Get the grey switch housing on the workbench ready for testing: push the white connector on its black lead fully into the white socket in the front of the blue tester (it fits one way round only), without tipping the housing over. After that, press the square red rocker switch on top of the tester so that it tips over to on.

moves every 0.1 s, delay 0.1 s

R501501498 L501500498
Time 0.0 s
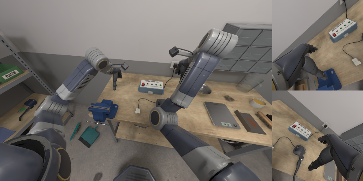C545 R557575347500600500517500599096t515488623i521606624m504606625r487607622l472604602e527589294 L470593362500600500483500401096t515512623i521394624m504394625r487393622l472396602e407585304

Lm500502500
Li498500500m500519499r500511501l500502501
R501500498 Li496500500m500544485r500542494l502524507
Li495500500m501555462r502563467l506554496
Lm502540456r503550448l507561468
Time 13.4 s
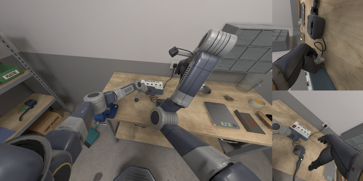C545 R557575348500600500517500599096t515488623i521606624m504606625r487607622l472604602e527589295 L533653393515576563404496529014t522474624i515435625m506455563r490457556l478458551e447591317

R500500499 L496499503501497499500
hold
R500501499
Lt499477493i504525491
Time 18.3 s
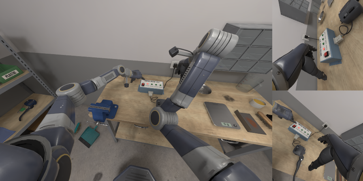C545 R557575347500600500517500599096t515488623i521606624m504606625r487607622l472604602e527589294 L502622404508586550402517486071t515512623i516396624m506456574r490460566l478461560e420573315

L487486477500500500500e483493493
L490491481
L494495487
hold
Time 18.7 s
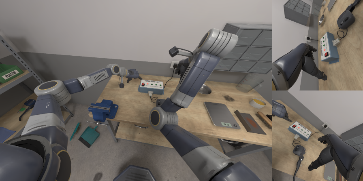C545 R557575347500600500517500599096t515488623i521606624m504606625r487607622l472604602e528589294 L496616396508586550403517486070t515512623i515398625m506456574r490460566l478461560e412569311

hold
hold
hold
L501499497
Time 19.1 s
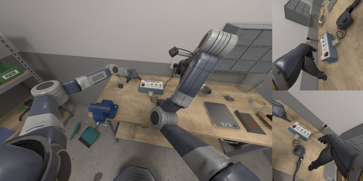C545 R557575347500600500517500599096t515488623i521606624m504606625r487607622l472604602e527589294 L496616395508586550402517486070t515512623i515398625m506456574r490460566l478461560e411569311

L502499497
L502499497
hold
hold
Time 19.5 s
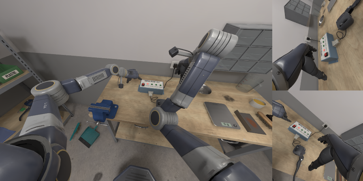C545 R557575347500600500517500599096t515488623i521606624m504606625r487607622l472604602e527589294 L496616395509587549403517486070t515512623i515398625m506456574r490460566l478461560e412569311

hold
hold
hold
hold
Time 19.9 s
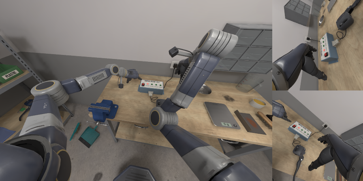C545 R557575347500600500517500599096t515488623i521606624m504606625r487607622l472604602e527589294 L496616395508586549402517486070t515512623i515398625m506456574r490460566l478461560e412569311

hold
hold
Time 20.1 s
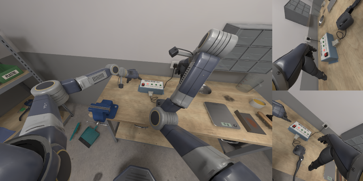C545 R557575347500600500517500599096t515488623i521606624m504606625r487607622l472604602e527589294 L496616395508586549402517486070t515512623i515398625m506456574r490460566l478461560e411569311

hold
hold
hold
hold
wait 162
done
